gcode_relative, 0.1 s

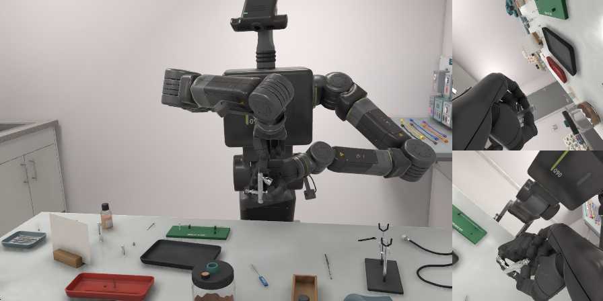R 440 -36 216, -6 -2 -100, -100 1 6, 7, tips 18 31 106, 18 63 108, 6 44 74, -10 40 66, -21 39 60. L 450 -47 151, 92 -34 -22, 34 94 0, 0, tips 18 -35 106, 19 -55 108, 7 -45 62, -11 -43 55, -23 -42 51. Base. Camera 1378 -72 502, -97 -5 -24, -4 100 -4

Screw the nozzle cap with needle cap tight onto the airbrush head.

T1 G91 G1 X0.0 Y0.0 Z0.0 A-0.1 B-0.1 C2.5 S8.0
T2 G91 G1 X-0.3 Y0.5 Z0.2
